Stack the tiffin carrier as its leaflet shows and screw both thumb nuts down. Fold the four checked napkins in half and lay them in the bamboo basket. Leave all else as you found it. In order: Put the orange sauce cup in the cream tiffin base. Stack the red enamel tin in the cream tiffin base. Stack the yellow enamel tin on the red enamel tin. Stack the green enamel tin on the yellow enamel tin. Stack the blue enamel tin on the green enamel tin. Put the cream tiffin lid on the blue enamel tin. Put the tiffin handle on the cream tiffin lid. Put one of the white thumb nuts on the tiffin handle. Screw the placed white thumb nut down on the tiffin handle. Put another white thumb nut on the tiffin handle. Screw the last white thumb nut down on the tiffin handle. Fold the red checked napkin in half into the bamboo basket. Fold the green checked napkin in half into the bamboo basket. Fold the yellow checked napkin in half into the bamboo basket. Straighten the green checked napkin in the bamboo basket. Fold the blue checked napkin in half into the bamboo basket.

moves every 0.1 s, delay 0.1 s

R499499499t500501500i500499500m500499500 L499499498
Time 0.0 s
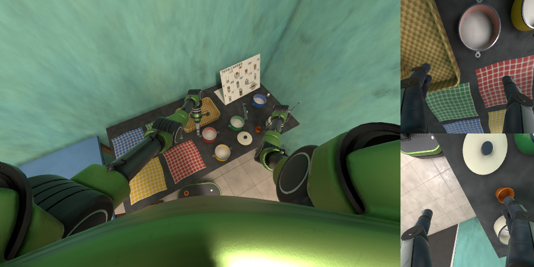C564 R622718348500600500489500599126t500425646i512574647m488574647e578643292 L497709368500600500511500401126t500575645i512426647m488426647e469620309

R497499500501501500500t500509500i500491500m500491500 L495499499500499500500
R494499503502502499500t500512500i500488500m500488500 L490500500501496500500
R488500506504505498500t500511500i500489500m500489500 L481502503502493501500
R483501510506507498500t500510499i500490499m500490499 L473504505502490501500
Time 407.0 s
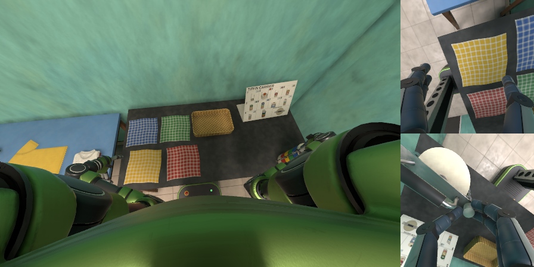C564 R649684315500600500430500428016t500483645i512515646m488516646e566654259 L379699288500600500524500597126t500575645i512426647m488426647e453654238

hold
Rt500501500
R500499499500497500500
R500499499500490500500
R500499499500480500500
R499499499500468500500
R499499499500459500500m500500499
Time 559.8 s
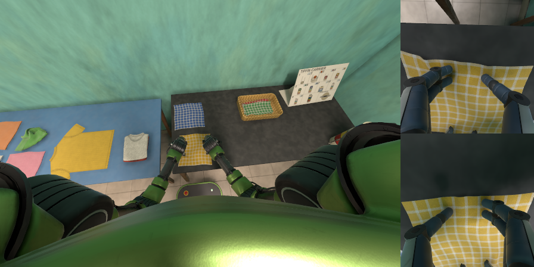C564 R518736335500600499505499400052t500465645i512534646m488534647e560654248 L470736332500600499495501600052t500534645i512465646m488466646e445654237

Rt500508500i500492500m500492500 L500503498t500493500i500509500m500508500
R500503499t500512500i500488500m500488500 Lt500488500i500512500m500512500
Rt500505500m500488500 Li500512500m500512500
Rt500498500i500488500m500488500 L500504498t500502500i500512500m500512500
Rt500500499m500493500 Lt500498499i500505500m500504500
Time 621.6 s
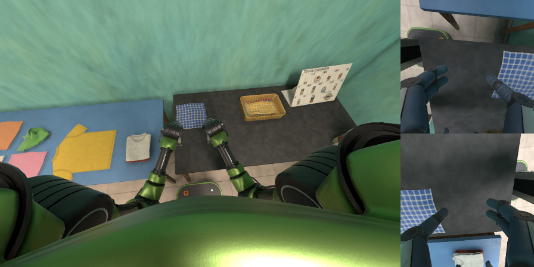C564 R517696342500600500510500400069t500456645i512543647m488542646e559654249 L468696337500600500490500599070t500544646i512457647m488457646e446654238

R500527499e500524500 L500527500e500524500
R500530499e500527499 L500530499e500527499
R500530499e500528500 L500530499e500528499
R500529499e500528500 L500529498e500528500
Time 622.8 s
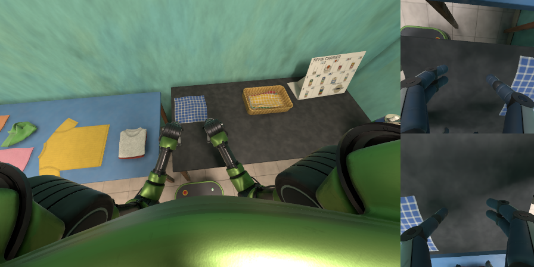C564 R517696342500600500510500400069t500456645i512543647m488542646e559654249 L468696337500600500490500599070t500544646i512457647m488457646e446654238

hold
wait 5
R500500502 L500500502
R500500505 L499500505
R499500510 L499500510
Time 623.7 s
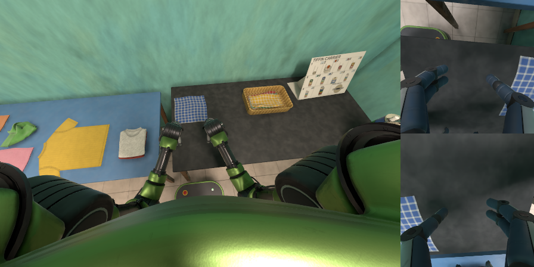C564 R517696343500600500510500400069t500456645i512543647m488542646e558654250 L468696338500600500490500599070t500544646i512457647m488457646e446654239

R498500515 L498501514
R497501520 L497501520
R497502524 L497501524
R496502528 L496502528
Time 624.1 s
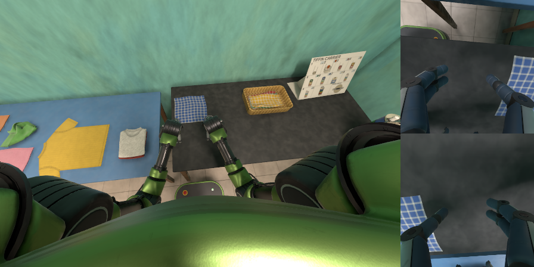C564 R516696349500600500510500400069t500456645i512543647m488542646e556654255 L467697344500600500490500599070t500544646i512457647m488457646e448654244

R496502532 L496502532
R496502537 L495502537
R495502541 L494502540
R495502543 L494502542
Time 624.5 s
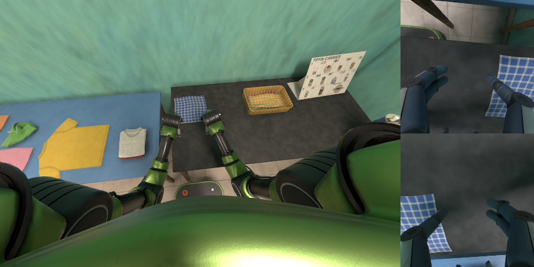C564 R514697361500600500510500400069t500456645i512543647m488542646e551654265 L466697356500600499490501599070t500544646i512457647m488457646e450653255

R494502543 L494502543
R495502543 L494502543
R495502544 L494502543
R495502544 L494502543
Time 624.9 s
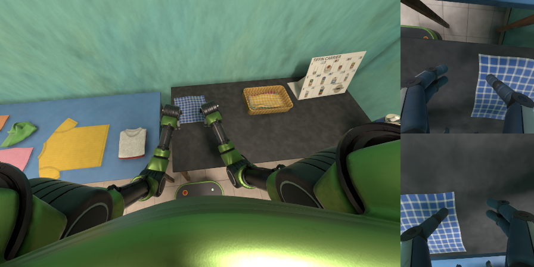C564 R513699375500600500510500400069t500456645i512543647m488542646e547651277 L464699370500600499490501599070t500544646i512457647m488457646e451650267

R494502544501499500500 L494502543
R495502544 L495502543
R495502544 L494502543501499500500
R495503543 L494503543
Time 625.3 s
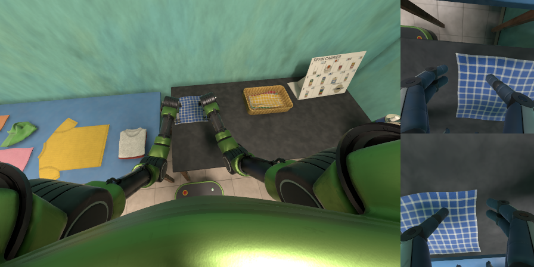C564 R511700390500600500511500401069t500456645i512543647m488542646e542645291 L462700384500600499490501599070t500544646i512457647m488457646e452645281

R495504542500500500500 L495504542
R495508538 L495508538500500500500
R496512533500500500500 L496512532
R497516526499500500500 L497516525
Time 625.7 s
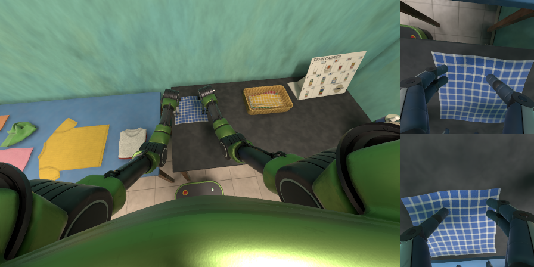C564 R509703403500600499511499401069t500456645i512543647m488542646e539637304 L460703397500600499489501599070t500544646i512457647m488457646e453637294

R498518520 L498518519500500500500
R499518512 L499518512
R500517506 L499517506
R500514502 L500514501500500500500
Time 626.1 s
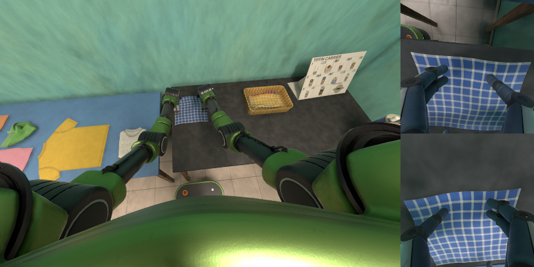C564 R508709408500600498511498401069t500456645i512543647m488542646e537630312 L460709402500600498489502599070t500544646i512457647m488457646e453631302

R500511499 L500510499
hold
hold
L500500499
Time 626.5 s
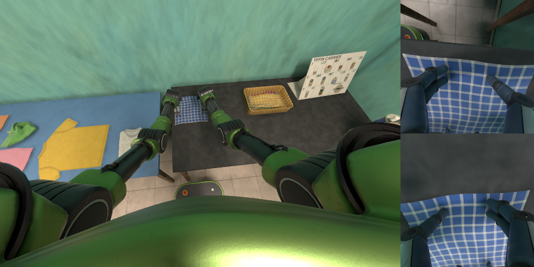C564 R508712408500600498511498401069t500456645i512543647m488542646e536629313 L460712403500600498489502599070t500544646i512457647m488457646e453630303

hold
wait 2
R501500499 L500499499
R501501499 L500501499
R501503499 L500503499
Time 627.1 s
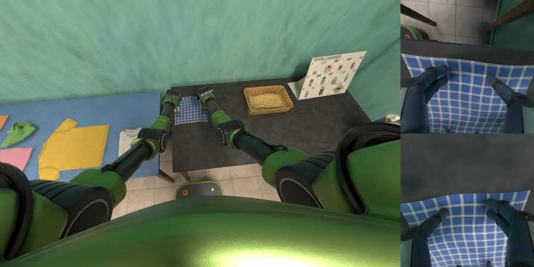C564 R508712408500600498511498401069t500456645i512543647m488542646e536629313 L460712403500600498489502599070t500544646i512457647m488457646e453629304

R500504498 L500503498
R500504498 L500504498
R500505498
L500504498
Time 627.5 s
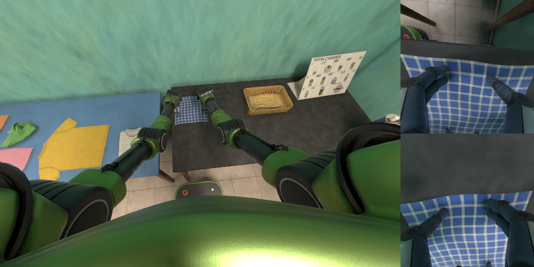C564 R508713409500600499511499401069t500457645i512543647m488542646e536628315 L459712404500600499489501599069t500544645i512457647m488457646e453629305

hold
Rt500498500 Lt500501500
Rt500498501
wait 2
Rt500508500i500491500m500491500 Lt500492500i500509500m500509500
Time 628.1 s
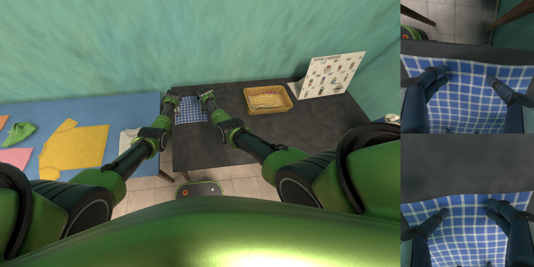C564 R508713410500600499511499401069t500457645i512544646m488542646e536628315 L459713404500600499489501599069t500543645i512457646m488457646e453629305

R500504497t500512500i500488500m500488500 Lt500488500i500512500m500512500
R501503497m500488500 Li500512500m500512500
Rt500498500i500501500m500488500 Lt500502500i500512500m500512500
Rt500503499i500498500m500499500 Lt500504500i500512500m500512500
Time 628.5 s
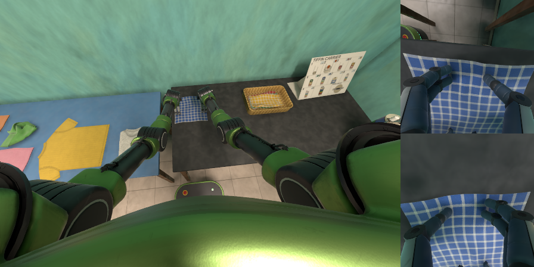C564 R508712410500600499511499401054t500464646i512539647m488530646e536628315 L459712404500600499489501599054t500538645i512466647m488468647e453629305

Rt500509498i500494499m500497499 Lt500497500i500501500m500501500
Rt500515497i500490499m500495498 Lt500489499i500504499m500503499
R500503498t500515497i500489499m500492498 Lt500483498i500507498m500506498
R500503499t500511498i500488499m500492499 L500503497t500483497i500509498m500509498
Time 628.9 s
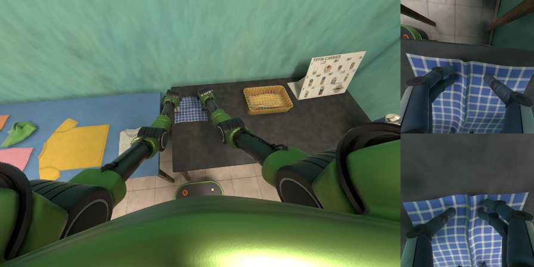C564 R508713409500600498511498401038t500476643i512536646m488524645e536628315 L460712404500600499489501599046t500535645i512470646m488472646e453629305

R500503499t500507499i500487499m500493499 L500503496t500486497i500509498m500509498
Rt500505500i500486499m500494500 L500503496t500488498i500508499m500508499
R500499499500500500500t500495503i500501501m500503502 L500499499500500500500t500491499i500508499m500507499
Rt500498502i500497500m500502501 Lt500494499i500508499m500507499
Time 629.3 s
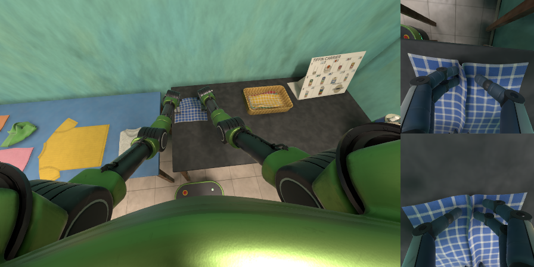C564 R508713409501600497511497401028t500481643i512534646m488518645e536627316 L459713403500600498489502599022t500519642i512479645m488482644e453629305

Rt500504500i500492500m500497500 Lt500495499i500508499m500506499
Rt500508498i500489499m500492498 Lt500495499i500506499m500506499
Rt500507498i500489499m500492498 Li500505500
Rt500491503i500496501m500507502 Lt500509504i500493503m500491503
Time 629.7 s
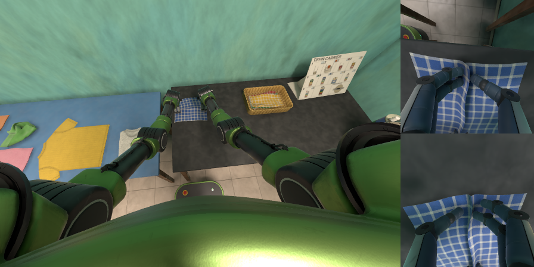C564 R508713408501600497511497401017t500487642i512528646m488514644e536628314 L459713403500600499489501599008t500513641i512487644m488488643e453629304

Ri500493501 Lt500511504i500490503m500489503
Rt500490503
Rt500494502i500493501 Lt500506502i500494501m500495501
Rt500494501i500495500m500501500 Li500496501
